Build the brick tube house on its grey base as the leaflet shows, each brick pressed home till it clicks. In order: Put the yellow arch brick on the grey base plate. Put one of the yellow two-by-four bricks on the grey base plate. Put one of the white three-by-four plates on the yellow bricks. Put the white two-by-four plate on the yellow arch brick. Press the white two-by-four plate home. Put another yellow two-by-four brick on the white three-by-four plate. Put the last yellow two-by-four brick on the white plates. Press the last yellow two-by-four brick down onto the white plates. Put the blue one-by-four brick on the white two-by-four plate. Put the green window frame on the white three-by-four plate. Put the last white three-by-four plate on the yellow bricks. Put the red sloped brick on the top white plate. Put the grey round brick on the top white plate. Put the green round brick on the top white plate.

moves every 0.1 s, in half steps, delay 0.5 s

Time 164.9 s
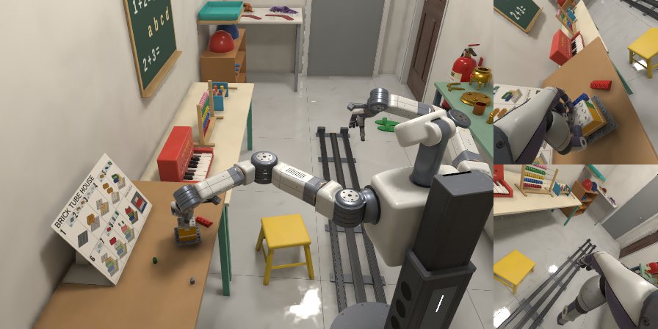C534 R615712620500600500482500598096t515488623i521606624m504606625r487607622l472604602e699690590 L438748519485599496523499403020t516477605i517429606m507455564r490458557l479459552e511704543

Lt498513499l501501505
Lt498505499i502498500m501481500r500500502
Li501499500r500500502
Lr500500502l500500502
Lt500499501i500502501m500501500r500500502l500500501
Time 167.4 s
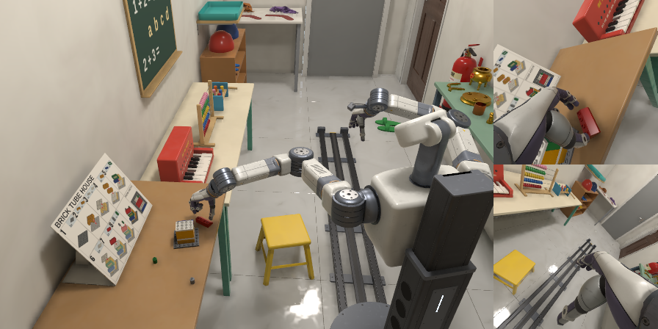C534 R615712620500600500482500598096t515488623i521606624m504606625r487607622l472604602e699690590 L452759545490599486582500443064t515491625i523412626m506412625r490460565l479461559e548715568

L499528499
L499534499
L500532500
L500520500
hold
hold
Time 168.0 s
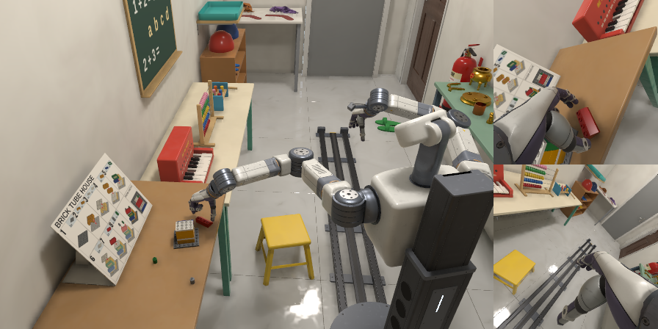C534 R615712620500600500482500598096t515488623i521606624m504606625r487607622l472604602e699690590 L451760545490599486582500443074t515497625i524409626m506409625r490460566l478461559e548716567

Lt500495500i500504500m500505500
hold
Li500504500m500505500
Lt500496500i500504500m500505500
Lt500496500i500504500m500505500
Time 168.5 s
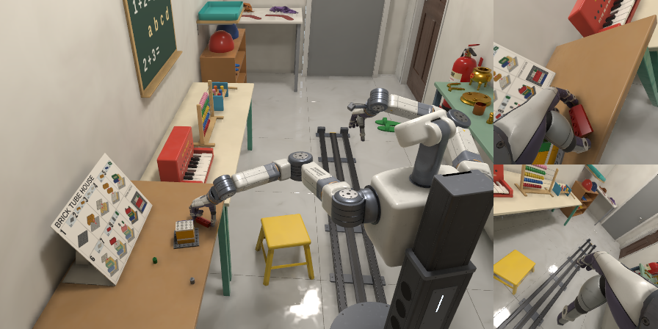C534 R615712620500600500482500598096t515488623i521606624m504606625r487607622l472604602e699690590 L451766545490599486582500442074t515497625i524409626m506409625r490460566l478461559e548720567

Lt500501500i500504500m500501500
Li500504500
Lt500494500i500501500m500503500
Lt501480498i500506499m500509498r500500498l501500498
Lt502469495i499512499m500514497r500500497
L500498500t502468494i499515498m500516496r500500497l501499497
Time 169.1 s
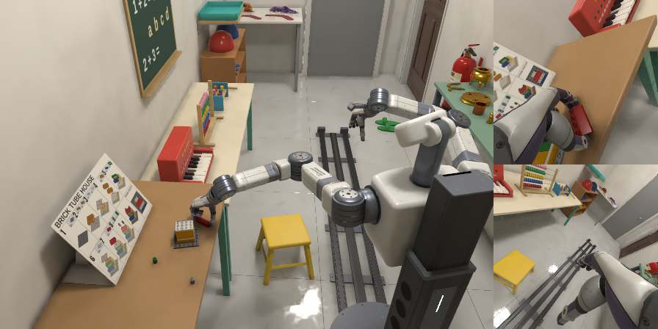C534 R615712620500600500482500598096t515488623i521606624m504606625r487607622l472604602e699690590 L451766544490599486582500443062t516492625i524415626m506416626r490460566l478461559e548720567

L500490500t501467494i499517498m500519496r500500497
L500480500i499518498r500500497l501500498
L500474500r500500497l500500498
L501474499t502466493i498516498m499518496r500500497l500500498
L500484500
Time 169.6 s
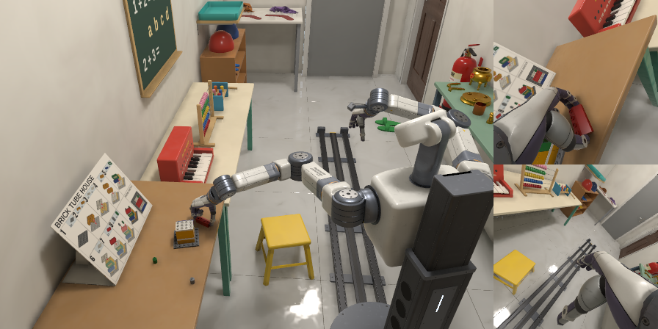C534 R615712620500600500482500598096t515488623i521606624m504606625r487607622l472604602e699690590 L451766544490599486582500443058t516490624i524417625m506417625r490460564l479461558e548719567

Lr500499497l500499498
hold
L500500500
L500498500t503466493r499499499l500499499
L500484500500498500500
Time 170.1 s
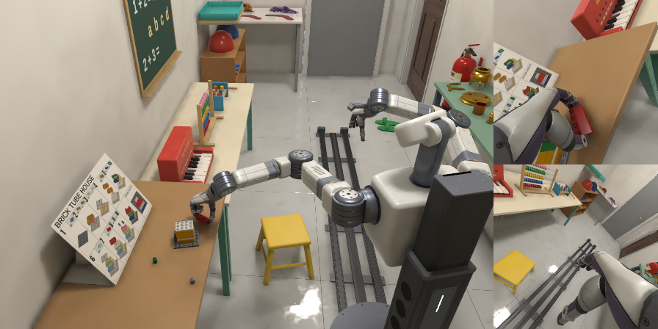C534 R615712620500600500482500598096t515488623i521606624m504606625r487607622l472604602e699690590 L451761544490599486582500443058t515490625i524418625m507418625r490460560l479460554e548717567

L499468496500496500500e500476503
L491448486500488500500t502466493r500498499l500500499
L481436476500476500500
L471440464499462499500
L464452451499450499500
L458464445499444499500
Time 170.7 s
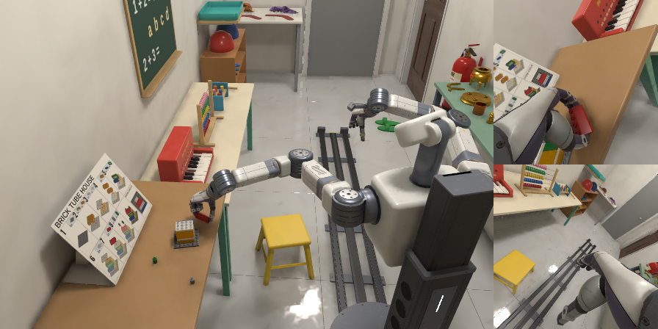C534 R615712620500600500482500598096t515488623i521606624m504606625r487607622l472604602e699690590 L451760544490599486582500443058t516490625i523418625m506418625r490458557l478459552e548716567

L457472444499442501500
L458480445499444501500
L462490450500448500500
L474506466500466500500
L488520483500484500500
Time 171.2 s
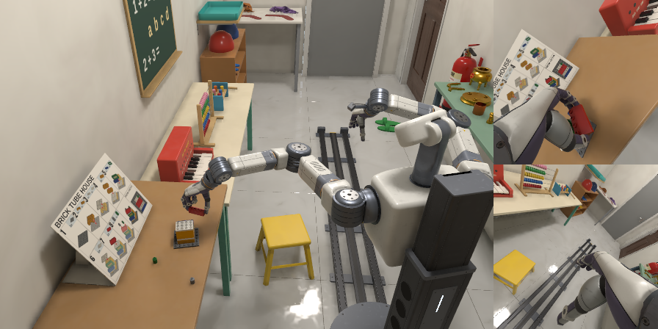C534 R615712620500600500482500598096t515488623i521606624m504606625r487607622l472604602e699690590 L446746537495599483594499466058t516490625i523418625m506418625r490457556l478458551e543709566

L499520496500494500500
L500512500
hold
hold
hold
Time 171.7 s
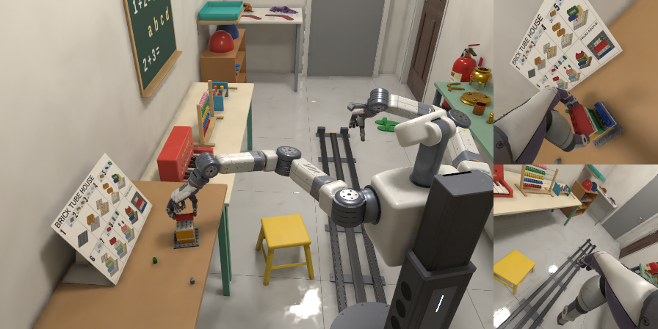C534 R615712620500600500482500598096t515488623i521606624m504606625r487607622l472604602e699690590 L436742524503598483599499511058t516490625i523418625m506418625r490457556l478458551e534710561

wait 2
L500504497499504501500e501494501
L500506494499506501500
L500506494
L499506496
L497506497
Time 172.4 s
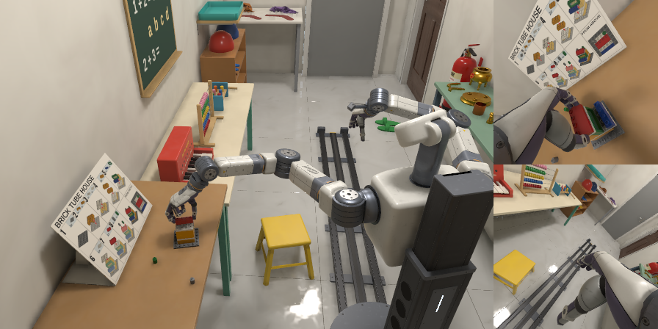C534 R615712620500600500482500598096t515488623i521606624m504606625r487607622l472604602e699690590 L436745523504598483599499514058t516490625i523418625m506418625r490457556l478458551e533712561

hold
L500504500
hold
hold
hold
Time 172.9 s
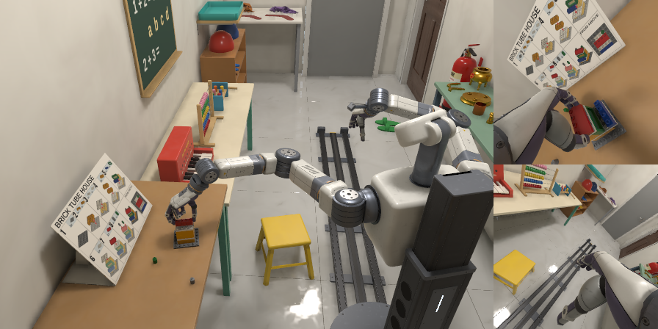C534 R615712620500600500482500598096t515488623i521606624m504606625r487607622l472604602e699690590 L436746522502598482599500511058t516490625i523418625m506418625r490457556l478458551e534712561

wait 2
L500508500
L500512500
L500518500
L499524501
L499528501
L500532500
L500534500
L500532500
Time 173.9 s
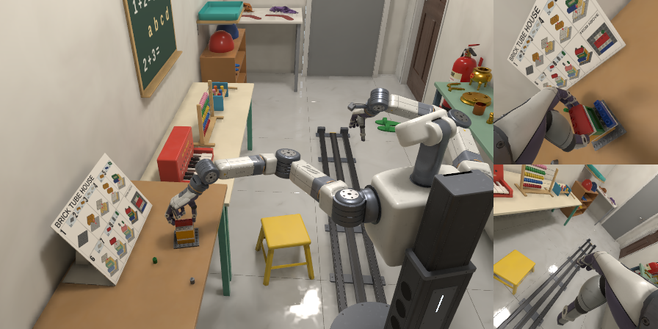C534 R615712620500600500482500598096t515488623i521606624m504606625r487607622l472604602e699690590 L436746522502598482599500511058t516490624i523418625m506418625r490457556l478458551e533712561

hold
hold
hold
hold
L500522500t502464493i499517498m500518496
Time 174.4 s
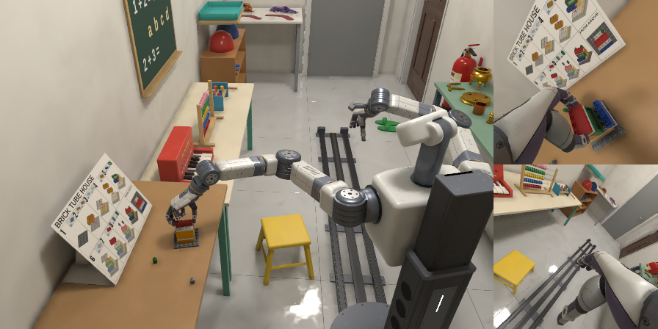C534 R616712620500600500482500598096t515488623i521606624m504606625r487607622l472604602e699690590 L436748522501598482599501511057t515490624i523418625m506418625r490457556l478458551e534714561

L500514500t502472496i499513499m500514498
L500508500t500491500i500505500m500505500
L500502500t500501500i500499500m500499500
L500500500t500503500i500497500m500497500
Lt500504500i500495500m500495500
Lt500507500i500491500m500492500r500502504l501501504
L500496500t500504500i500495500m500495500r500501503l500501503
L500488500t500501500r500502506l501502506
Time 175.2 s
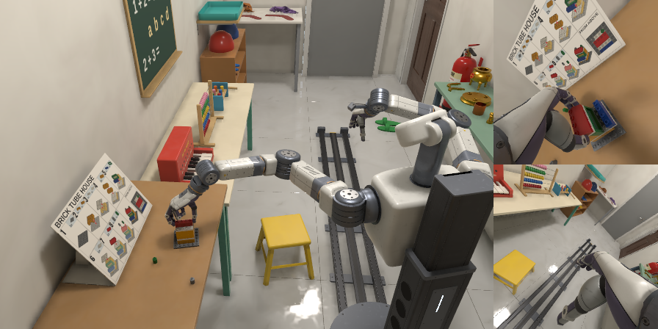C534 R615712620500600500482500598096t515488623i521606624m504606625r487607622l472604602e699690590 L436747522502598482599500511059t515492624i523417625m506417625r490457556l478458551e534713561

L500480500r500501504l500501503
L500468500t500499500r500500504l500500503
L500462500r500500502l500500502
L500466500r500500502
L500474500l501500501
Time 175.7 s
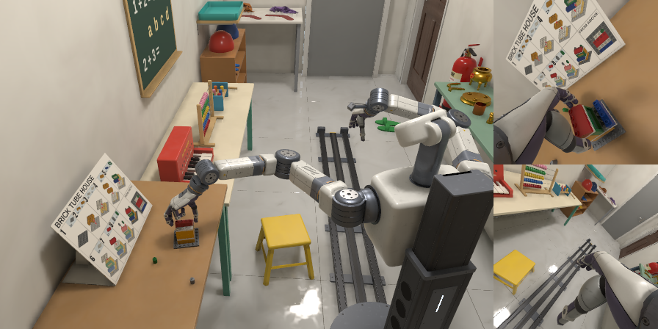C534 R615712620500600500482500598096t515488623i521606624m504606625r487607622l472604602e699690590 L436747522503598482599499511074t515498624i523409625m506409625r490458559l478460554e534713561

L500486500r500500502l501500501
Lr500501501
Lr500501501
hold
hold
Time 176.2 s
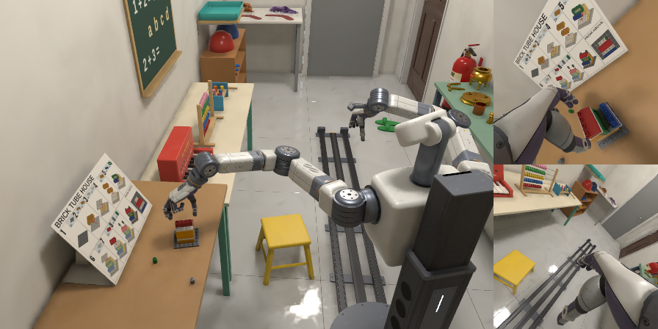C534 R615712620500600500482500598096t515488623i521606624m504606625r487607622l472604602e699690590 L436739522502598482599500511073t515497624i523409625m506409625r490459564l478461558e533709561

Lt500501500i500498500m500506499
Lt500506500i497493500m499523491
Lt500511500i494488500m499542470
Lt500512499i493489499m500537456
Lt500508498i495493498
Lt500504499i498498499m501505484
Lm501501493
Lm500500495
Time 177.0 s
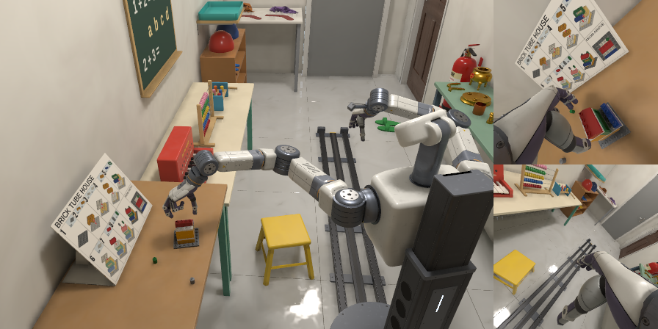C534 R615712620500600500482500598096t515488623i521606624m504606625r487607622l472604602e699690590 L436738522502598482599500511072t515499624i522406625m506420623r490460566l479461559e533708561

hold
Lt500496501i499504500m500500499
L503504486501498501500t500488502i499512501
L508508469504496501500t500485501i500510500
L513514443507492501500t500488500i500507499
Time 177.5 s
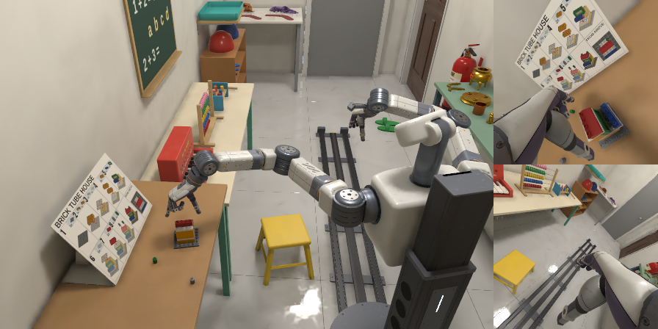C534 R615712620500600500482500598096t515488623i521606624m504606625r487607622l472604602e699690590 L436738522502598482599500511070t515512623i515397625m506457578r490460566l479461559e533708561

L517518422507488501500t500491499i500507499e486492492
L521524404509484503500t500489500i500511500
L524526398509482503500t500487500i500511500
L525526394509482503500t500488500i500512500
L524526395509484503500t500491500i500511500
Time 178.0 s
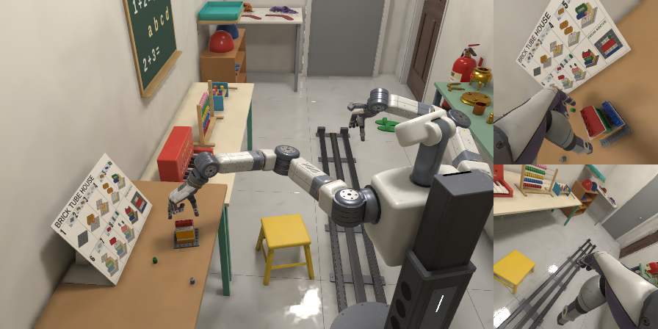C534 R615712620500600500482500598096t515488623i521606624m504606625r487607622l472604602e699690590 L437739519502599483599500512053t515501625i515409626m506457575r490460566l479461559e532708561

L525526394510482501500t500492500i500506500
L524526398510482501500t500501500i500504500
L521534412509486503500t501490498i502514497m500500498r500500498l500500499
L517542430506490503500t500498499i500504499m500500499r500500501l500500501
L512542456503492503500t501489498i501509498m500500498r500500499l500500499
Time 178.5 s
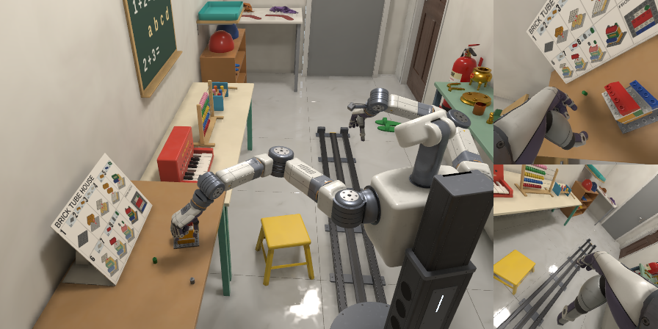C534 R615712620500600500482500598096t515488623i521606624m504606625r487607622l472604602e699690590 L442744496502600491597501526028t515483624i515424626m506457575r490460566l479461559e526707557

L504536482t500502501i499494501m500500501r500500501l500500501
L501526496
L500516500
hold
L500502500
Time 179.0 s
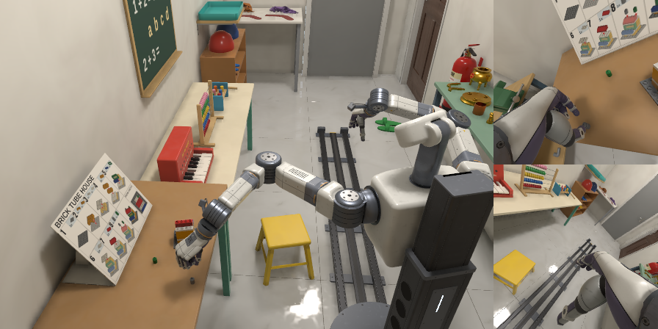C534 R615712620500600500482500598096t515488623i521606624m504606625r487607622l472604602e699690590 L448753472500600500592500538011t515473623i516438624m506457573r490460565l479461559e515707547

hold
hold
hold
L500514503
L500526503
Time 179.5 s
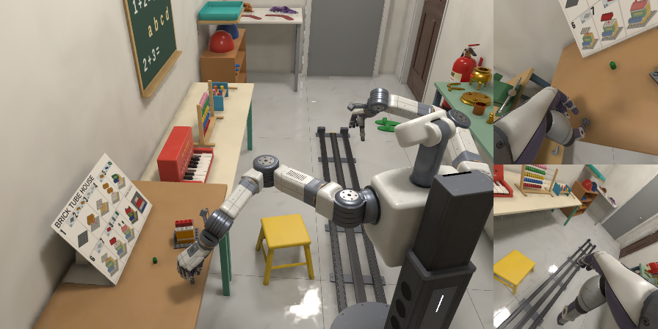C534 R615712620500600500482500598096t515488623i521606624m504606625r487607622l472604602e699690590 L448759469500600500592500540015t515475624i515432625m506457574r490460566l478461560e514710546

L500532503
L500530500
L500518500
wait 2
L500500500t500495500i500503500
hold
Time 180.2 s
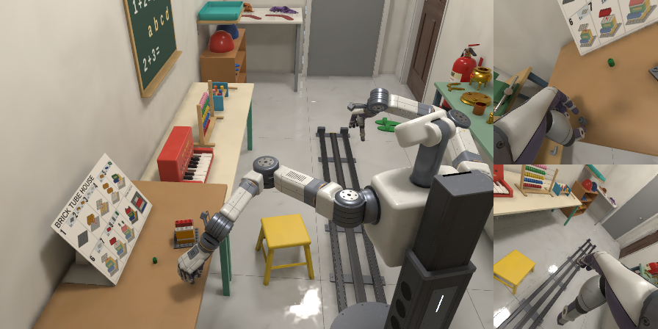C534 R615712620500600500482500598096t515488623i521606624m504606625r487607622l472604602e699690590 L448763470500600500592500540015t515475624i515432625m506457574r490460566l478461560e514712546

Lt500495500i500504500
Lt500496500i500504500
Lt500496500i500504500
Lt499496500i500504500
Lt499496500i500504500
Lt500498499i500502499
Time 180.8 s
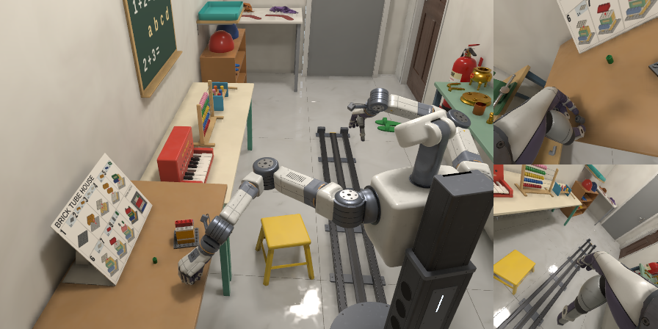C534 R615712620500600500482500598096t515488623i521606624m504606625r487607622l472604602e699690590 L448766470500600500592500540011t515471624i515434625m506457574r490460566l478461560e514713546

Lt501494498i501506498m500500499r500500498l501500499
Lt502489496i502511496m500500497r500500497l501500497
L500494500t502488496i502511496r500500497e499490499
L500484500t501488496i502511496m500500497r500500497l501500497
L501476499m500500497r500500497
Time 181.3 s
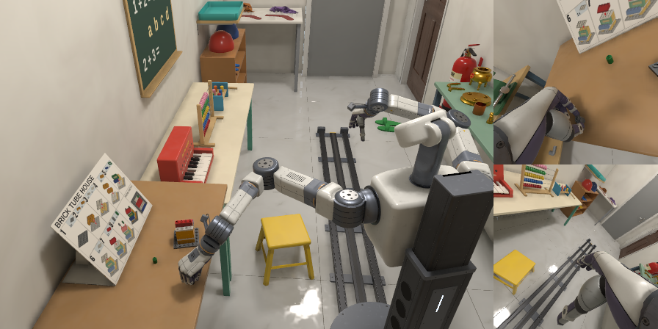C534 R615712620500600500482500598096t515488623i521606624m504606625r487607622l472604602e699690590 L448766470500600500592500540004t515467625i515439626m506457574r490460566l478461560e514713546

L501474499m500500497r500500497l500500498
L500480500m500500497r500500497l500500498
hold
L500498500m500500497r500499497l500499498
hold
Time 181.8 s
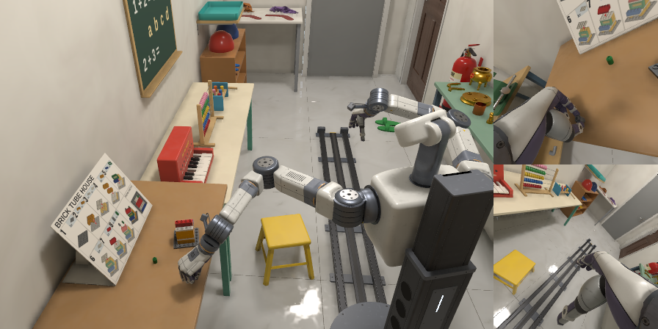C534 R615712620500600500482500598096t515488623i521606624m504606625r487607622l472604602e699690590 L448764470500600500592500540002t516465624i516440625m506456571r490460563l479461557e514711546

Lm500500497l500499498
L499496507
L497488520500502500500m500499498r499499499l500499499
L495478540
L494466558500504500500
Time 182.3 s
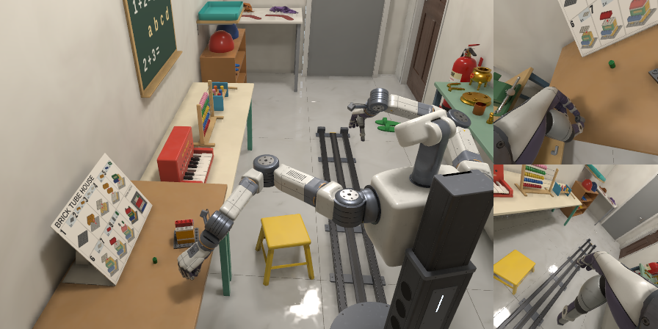C534 R615712620500600500482500598096t515488623i521606624m504606625r487607622l472604602e699690590 L448760469500600500592500540002t515465624i516440625m507456567r490460559l479460553e514710546

L491458575500506500500r500498499
L491452586500506500500
L491448592500506500500
L491448592500506500500
L490448591500506500500
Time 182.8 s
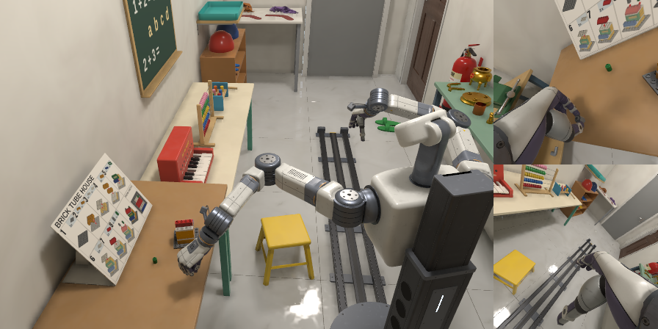C534 R615712620500600500482500598096t515488623i521606624m504606625r487607622l472604602e699690590 L448758473500600500592500539003t515465624i516440625m507455563r490459556l478459551e516709548

L490448591499506501500
L491466584499506501500
L493496571500506500500
L494520550e520510511
L496530524e513508507
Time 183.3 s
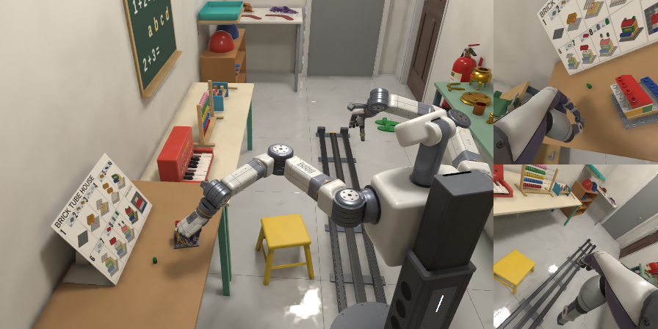C534 R615712620500600500482500598096t515488623i521606624m504606625r487607622l472604602e699690590 L446745496499600500594501534003t515465624i516440625m507455563r490457556l478459551e528704558

L499528507e507508504
L500518503e501510501
L500510500t502489497
hold
hold
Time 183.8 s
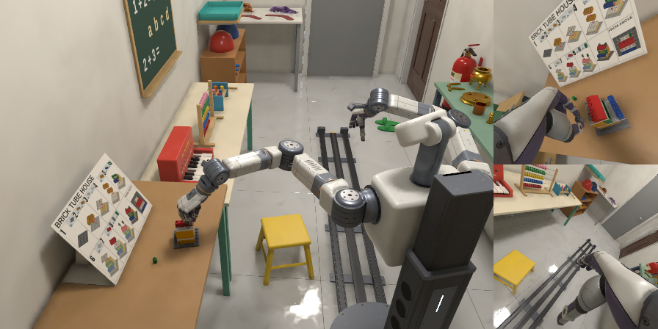C534 R615712620500600500482500598096t515488623i521606624m504606625r487607622l472604602e699690590 L444740515499600499595501530003t515465624i516440625m507455563r490457556l478459551e536704563

hold
hold
hold
L500502503
L499504504
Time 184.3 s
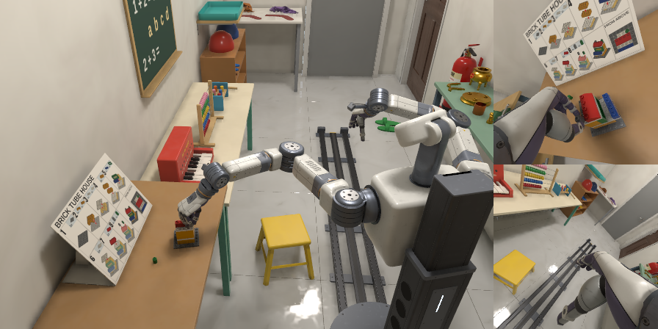C534 R615712620500600500482500598096t515488623i521606624m504606625r487607622l472604602e699690590 L443744516499600499595501530003t516466624i516440625m507455563r490457556l478459551e537706563

L499504504499500501500
L497504503
L499506501
hold
L500504500
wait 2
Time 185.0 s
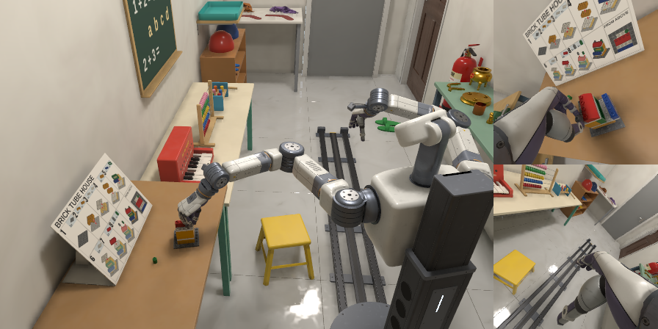C534 R615712620500600500482500598096t515488623i521606624m504606625r487607622l472604602e699690590 L443745517499600499595502530003t516465624i516440625m507455563r490457556l478459551e537707564

hold
hold
L500504500
L500506500
L499508501
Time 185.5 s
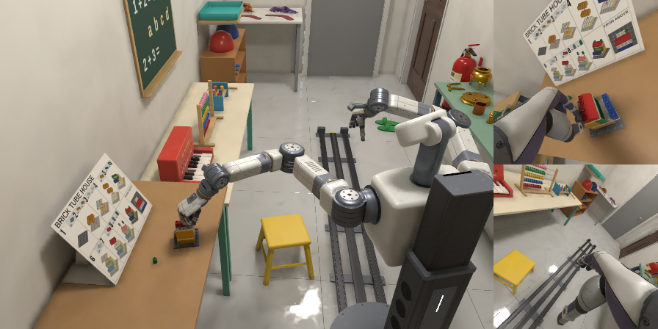C534 R615712620500600500482500598096t515488623i521606624m504606625r487607622l472604602e699690590 L443745517498600499595502530003t516465624i516440625m507455563r490457556l478459551e538707564

L499508501
hold
L500508503
hold
hold
L499508501
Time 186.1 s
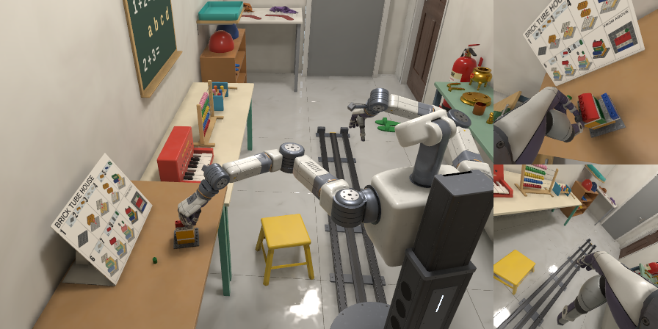C534 R615712620500600500482500598096t515488623i521606624m504606625r487607622l472604602e699690590 L443746517498600499595502530003t516465624i516440625m507455563r490457556l478459551e538707564

hold
hold
L500500503
L500494503
L499492501
